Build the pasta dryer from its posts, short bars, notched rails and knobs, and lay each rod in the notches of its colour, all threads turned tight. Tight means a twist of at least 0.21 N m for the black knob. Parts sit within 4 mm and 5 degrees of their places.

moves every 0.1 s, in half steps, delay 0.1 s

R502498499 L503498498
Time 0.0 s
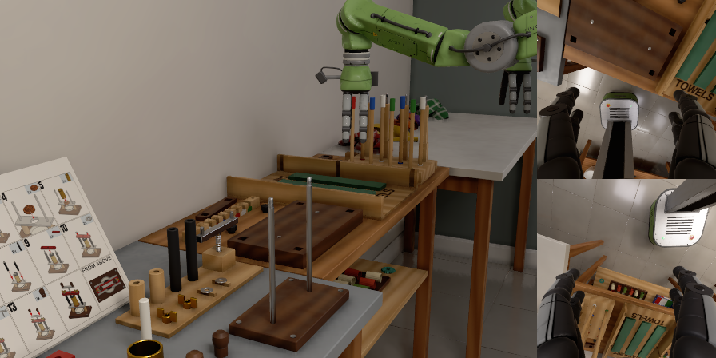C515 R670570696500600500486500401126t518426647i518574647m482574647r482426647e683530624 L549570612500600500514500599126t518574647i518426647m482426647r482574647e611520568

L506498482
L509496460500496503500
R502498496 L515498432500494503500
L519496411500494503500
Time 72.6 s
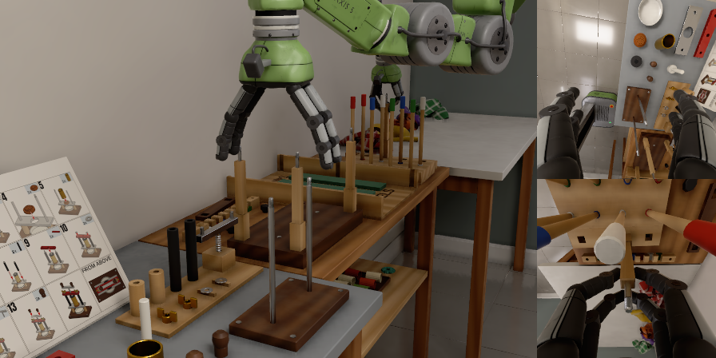C515 R596582775513597523412500547011t518488646i518515646m482503645r482494645e619527690 L503547460500600500408500538126t518574647i518426647m482426647r482574647e558511507

R503450500
R503428500
R502412499
R502402499
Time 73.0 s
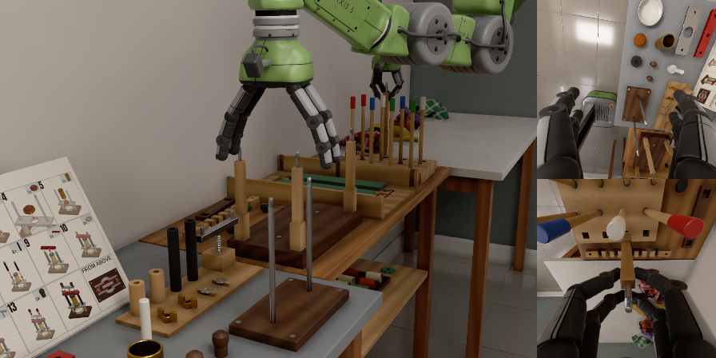C515 R596570775512596523412500547011t518488646i518515646m482503645r482494645e619526691 L503547460500600500408500538126t518574647i518426647m482426647r482574647e558511507

R500396497
R498392497502502499500
R493388495503502500500
R486388488
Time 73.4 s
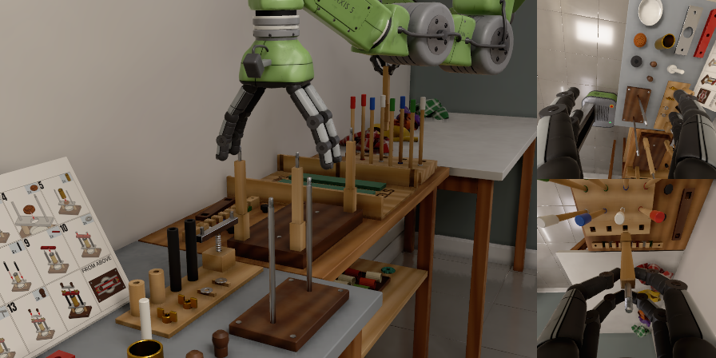C515 R596548775513596524412499548011t518488646i518515646m482503645r482494645e617518694 L503547460500600500408500538126t518574647i518426647m482426647r482574647e558511507

R477392480502500499500
R465400466502500499500
R455412449503500500500
R448432431
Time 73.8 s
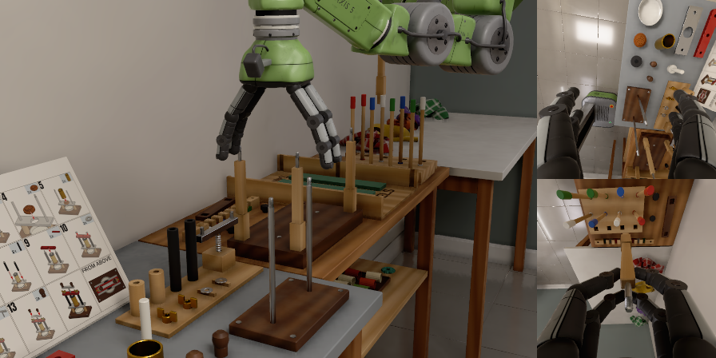C515 R590527770512596526412498548011t518488646i518515646m482503645r482494645e613507694 L503547460500600500408500538126t518574647i518426647m482426647r482574647e558511507

R444448419
R444468409500502500500
R444486404
R446506403500500500500
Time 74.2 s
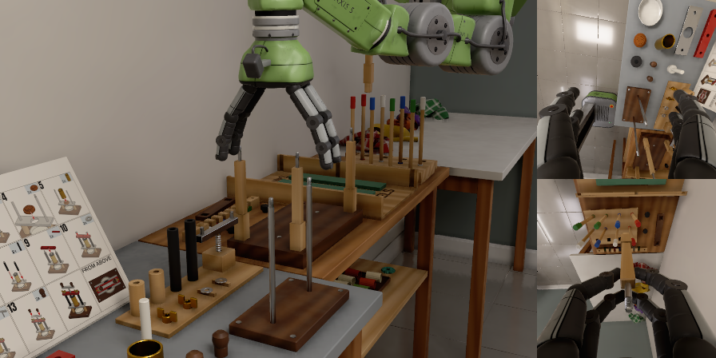C515 R577517753512595528412497548011t518488646i518515646m482503645r482494645e608498684 L503547460500600500408500538126t518574647i518426647m482426647r482574647e558511507

R447522404
R450538407
R449546410
R452552413
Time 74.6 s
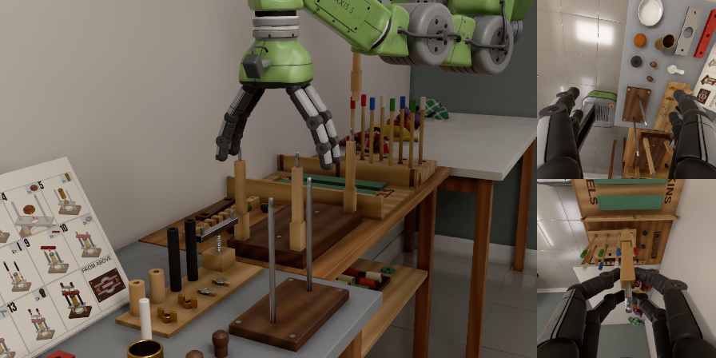C515 R565522733512595529412497548011t518488646i518515646m482503645r482494645e606500669 L503547460500600500408500538126t518574647i518426647m482426647r482574647e558511507

R454554414
R454554414
R454554414
R454554414
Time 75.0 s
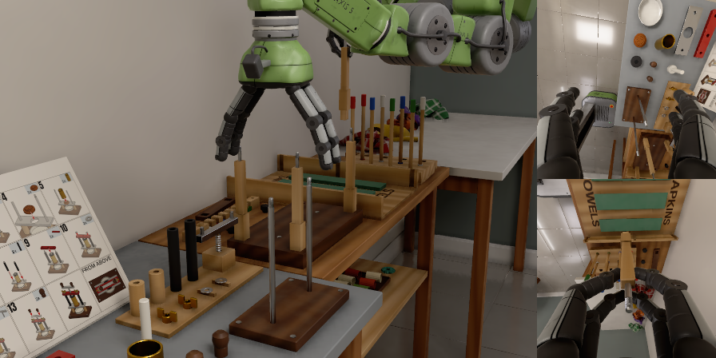C515 R555533714512595528412497548011t518488646i518515646m482503645r482494645e604507658 L503547460500600500408500538126t518574647i518426647m482426647r482574647e558511507

R454552414
R456550415497500502500
R454550414
R454550414496500501500
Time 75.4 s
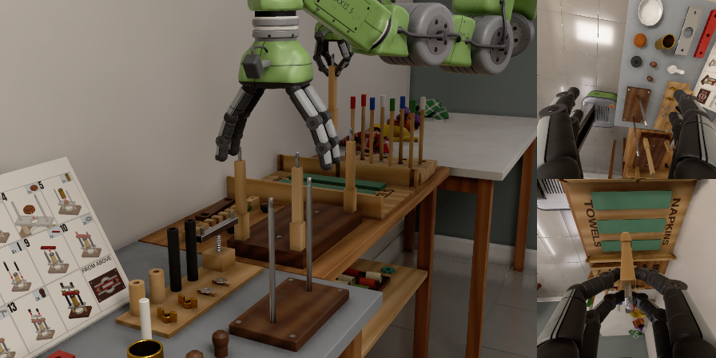C515 R544544696512595528412497548011t518488646i518515646m482503645r482494645e602514650 L503547460500600500408500538126t518574647i518426647m482426647r482574647e558511507

R454550414
R454550414
R454550414496498501500
R453548415
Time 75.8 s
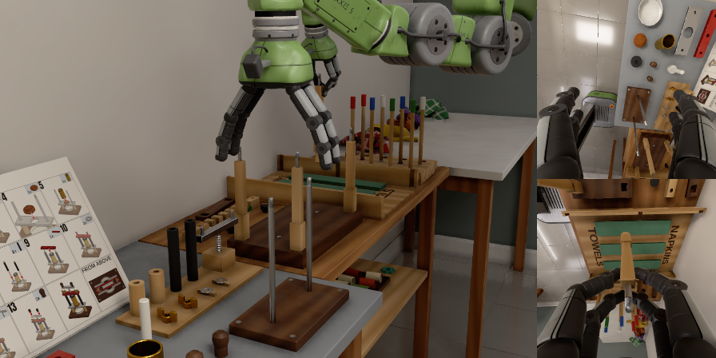C515 R534556677512596526412498548011t518488646i518515646m482503645r482494645e597521642 L503547460500600500408500538126t518574647i518426647m482426647r482574647e558511507

R455546418
R462542426497500502500
R469536438
R482528461
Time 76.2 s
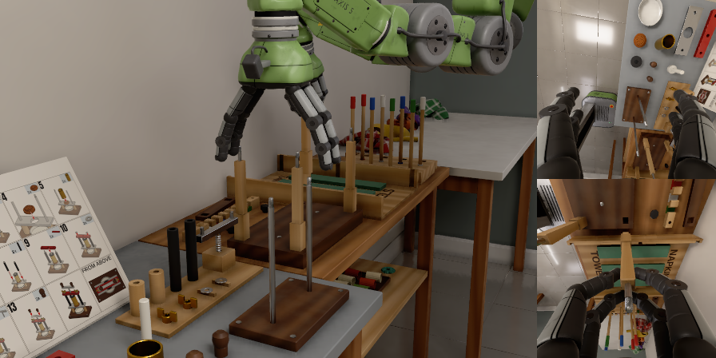C515 R524565660512596525412499548011t518488646i518515646m482503645r482494645e591527636 L503547460500600500408500538126t518574647i518426647m482426647r482574647e558511507

R492522481
R501512494
R503504498t500527484i500458472
R503500500
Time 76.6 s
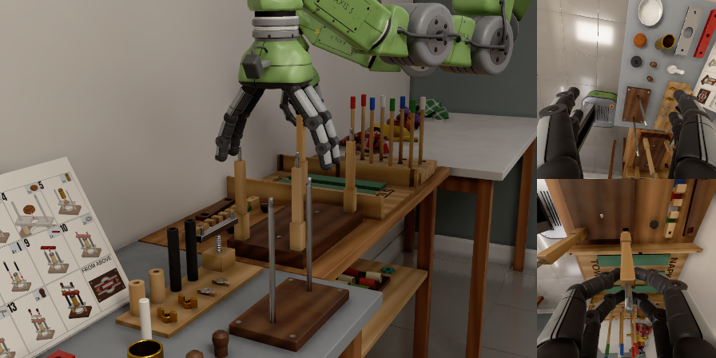C515 R522570656511596524412498548011t518488646i518515646m482503645r482494645e589530634 L503547460500600500408500538126t518574647i518426647m482426647r482574647e558511507

hold
hold
Re504456499
Re504456499
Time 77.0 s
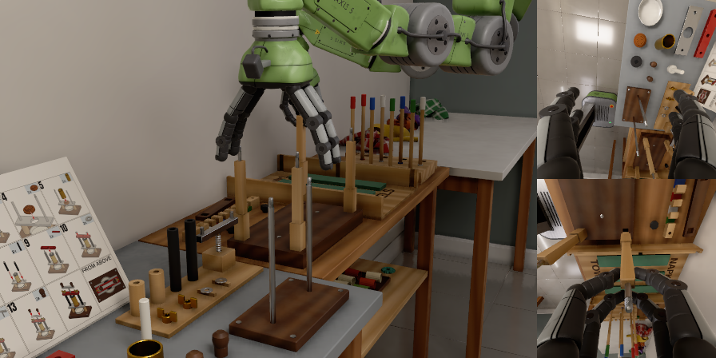C515 R522570656511596524412498547011t518488646i518515646m482503645r482494645e589530634 L503547460500600500408500538126t518574647i518426647m482426647r482574647e558511507

Re504456499
Re504456499
Re504456499
Re504456499
Re504456499
R506498501
Re506456501
R504498502499500498500
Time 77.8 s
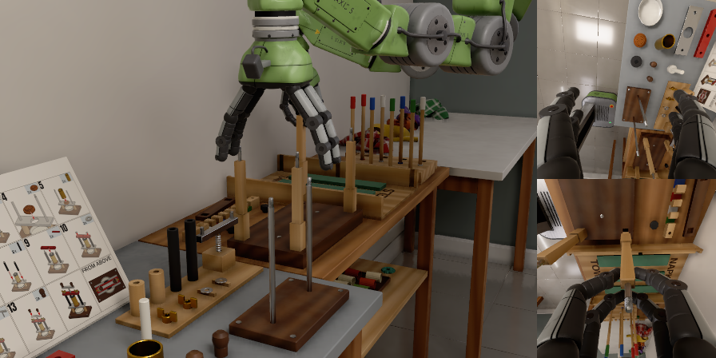C515 R522570656511596524412498547011t518488646i518515646m482503645r482494645e589530634 L503547460500600500408500538126t518574647i518426647m482426647r482574647e558511507

Re506458498
Re509458498
Re510460497
hold
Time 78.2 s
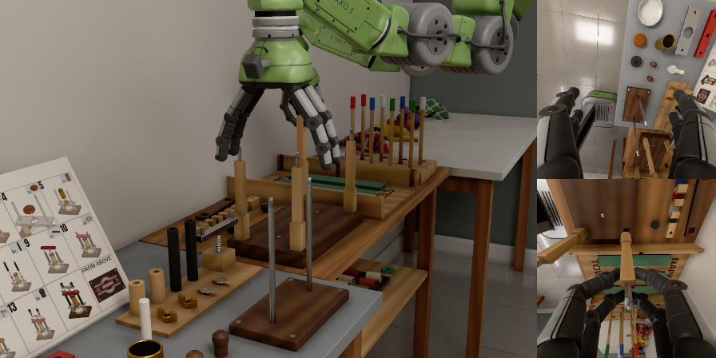C515 R522570656512596524412499547011t518488646i518515646m482503645r482494645e589530634 L503547460500600500408500538126t518574647i518426647m482426647r482574647e558511507

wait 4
R502508499
R500518497500500503500
R500522497
R500520497500502503500
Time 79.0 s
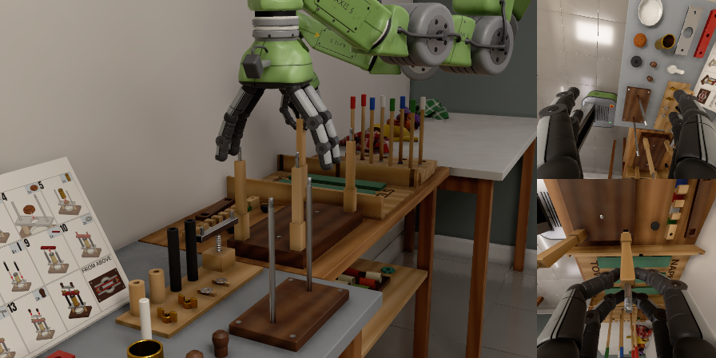C515 R522572656512596524412499547011t518488646i518515646m482503645r482494645e589531634 L503547460500600500408500538126t518574647i518426647m482426647r482574647e558511507

R502514499
R503508500
R503504500500500500500
R503504500
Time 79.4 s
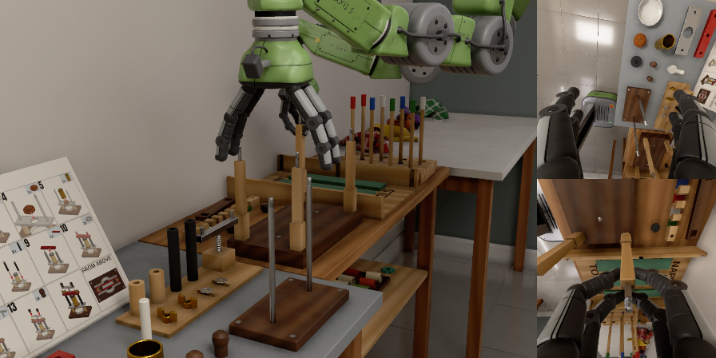C515 R521576655511597523412498548011t518488646i518515646m482503645r482494645e589534634 L503547460500600500408500538126t518574647i518426647m482426647r482574647e558511507

R503514500e498500501
R503524500e500504500
R503532500e503508500
R504532502
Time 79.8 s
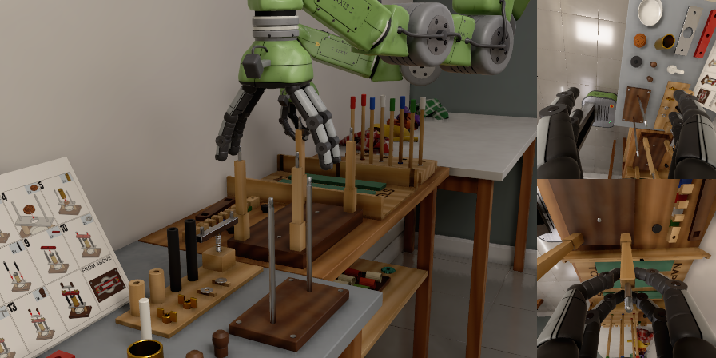C515 R521580655511597524412499548011t518488646i518515646m482503645r482494645e590534634 L503547460500600500408500538126t518574647i518426647m482426647r482574647e558511507

R504520502
hold
hold
Rt500521489i500466481m500470480r500530481
R503500500t500507497i500487495m500489495r500511495
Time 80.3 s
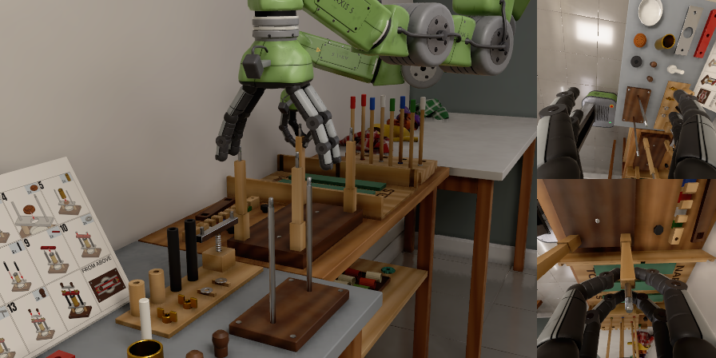C515 R521583655511597524412498548011t518488646i518515646m482504645r482494645e590536634 L503547460500600500408500538126t518574647i518426647m482426647r482574647e558511507

Rt500499500i500500501m500501500r500499500
Rt500499500i500501500
Rt500499500i500502500m500501500r500499500
Rt500499499i500502499m500501499r500499499
Rt500495500i500505500m500507500r500494500
Rt500492500i500506500m500513500r500489500
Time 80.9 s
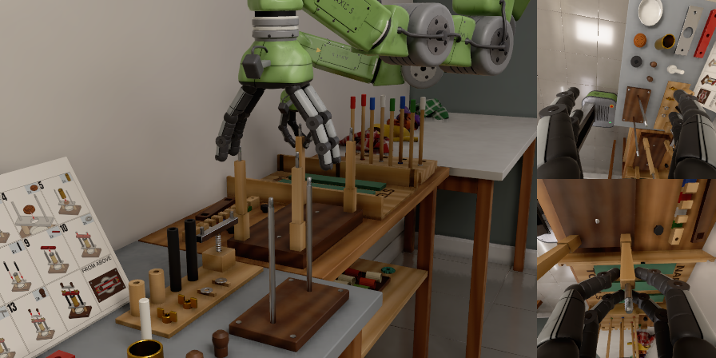C515 R521584655511597524412498548017t518485646i518518647m482506646r482491646e590536634 L503547460500600500408500538126t518574647i518426647m482426647r482574647e558511507

Rt500494501i500504500m500512501r500490501
Rt500499501i500501500m500508501
Ri500497500m500504501
Rr500498500
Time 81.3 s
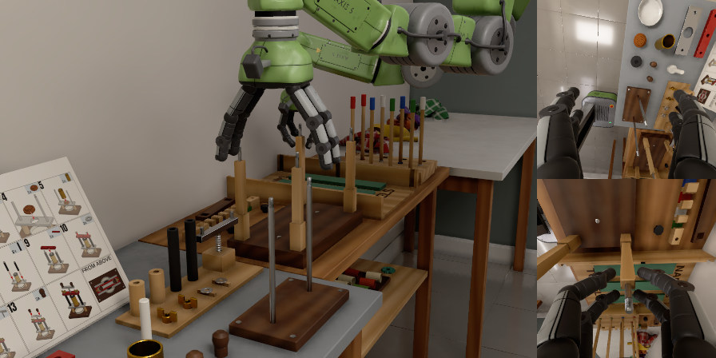C515 R521584655511597524412498548029t518478646i518523647m482518646r482481646e590536634 L503547460500600500408500538126t518574647i518426647m482426647r482574647e558511507

Ri500498500
hold
hold
R503476500
R503454500
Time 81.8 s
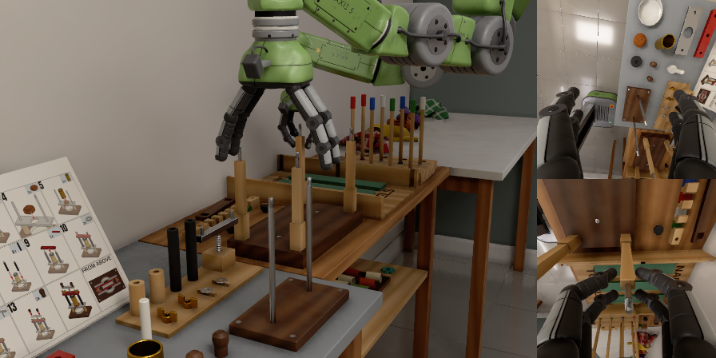C515 R521584655511597524412498548025t518480647i518520647m482520647r482480646e590536634 L503547460500600500408500538126t518574647i518426647m482426647r482574647e558511507

R503436500
R506434501t500498500i500501500m500502500r500499500
R508448504
R512468508500502500500t500498500i500502500m500503500r500498500
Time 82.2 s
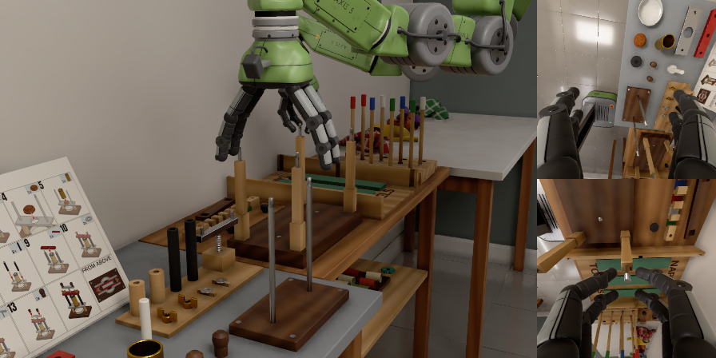C515 R521572655511597524412498548025t518479647i518521647m482520647r482479646e589531634 L503547460500600500408500538126t518574647i518426647m482426647r482574647e558511507

R518484516500504500500t500497500i500503500m500503500r500497500
R522490521500506500500t500498500
R526496523t500496500i500505500m500504500r500495500
R527496522500504500500t500498500i500502500m500502500r500498500
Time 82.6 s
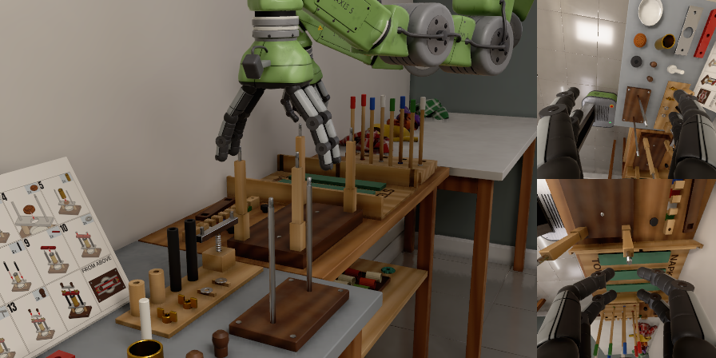C515 R524568658511597523414498550031t518476647i518523647m482524647r482477646e591529635 L503547460500600500408500538126t518574647i518426647m482426647r482574647e558511507

R529496520500504500500t500495500i500505500m500505500r500495500
R532498521t500498500i500502500m500502500r500498500
R534506517t500495500i500506500m500506500r500494500
R534514514t500498500i500502500m500502500r500498500
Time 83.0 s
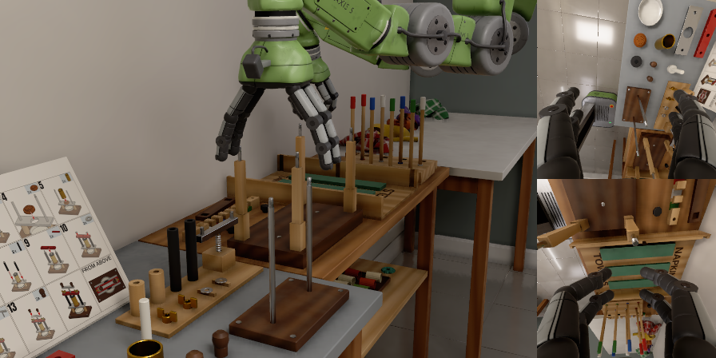C515 R530567662511597523415498552040t518472647i518528647m482528647r482472647e595530636 L503547460500600500408500538126t518574647i518426647m482426647r482574647e558511507

R530520509500498500500t500494500i500506500m500506500r500494500
R528522506t500498500i500502500m500502500r500498500
R525524503502496499500t500494500i500506500m500506500r500494500
R521524501502496499500t500498500i500502500m500502500r500498500
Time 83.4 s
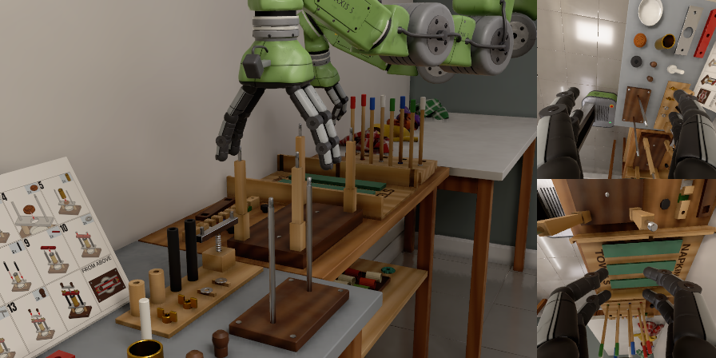C515 R536571664511597523414498551049t518467647i518532647m482532647r482468647e601534637 L503547460500600500408500538126t518574647i518426647m482426647r482574647e558511507

R518522501499496498500t500494500i500507500m500507500r500494500
R517518499499496498500i500505500r500495500
R513514500
Re516464498
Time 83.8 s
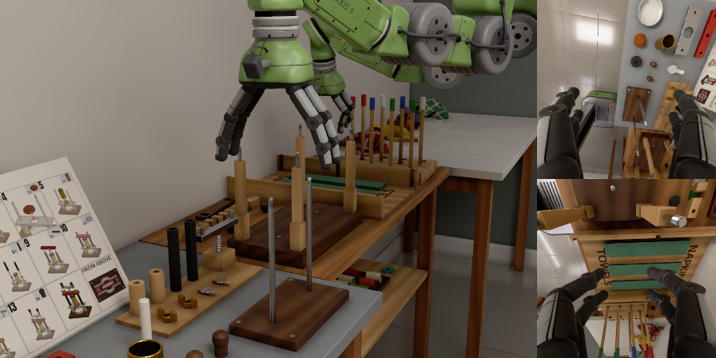C515 R539576664512597523413499549060t518462647i518538647m482538647r482463647e605538636 L503547460500600500408500538126t518574647i518426647m482426647r482574647e558511507

Re512460498
Re512460498
hold
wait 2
B503496500
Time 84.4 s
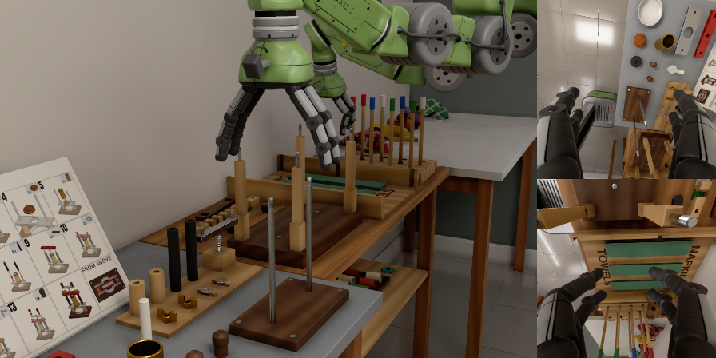C515 R540577664512596524413499548062t518461647i518539647m482540647r482461647e605539636 L503547460500600500408500538126t518574647i518426647m482426647r482574647e558511507

B508488500
B514478500
R503502510 B520469500
B525461499
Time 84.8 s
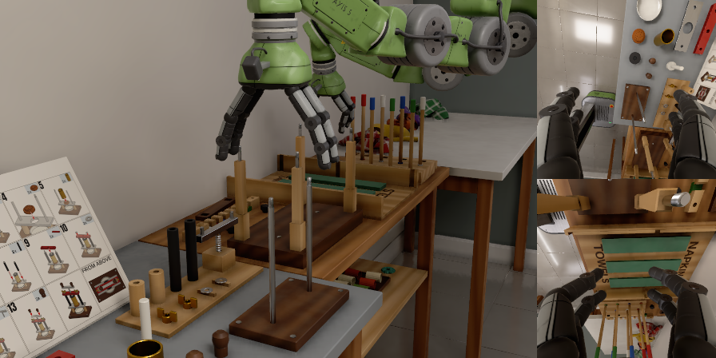C515 R539576670512596524412498548062t518461647i518539647m482540647r482461647e605539642 L503548466500600501408500538126t518574647i518426647m482426647r482574647e558511513

B529455499
B532449500
B535445500
B536443500
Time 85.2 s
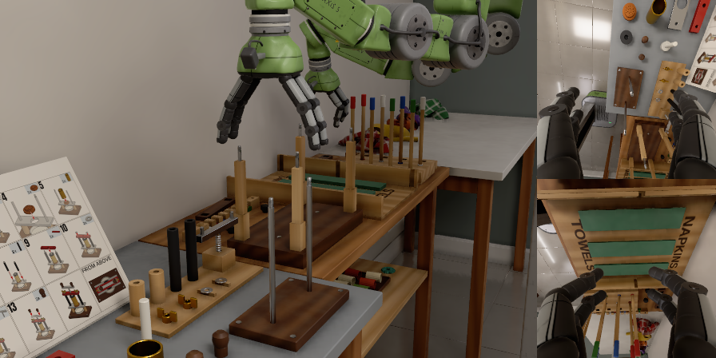C515 R538577696512597523413499549062t518461647i518539647m482540647r482461647e604539664 L501547491500600500408500538126t518574647i518426647m482426647r482574647e556511535

B537442499
B537442500
B536443500
B534446500
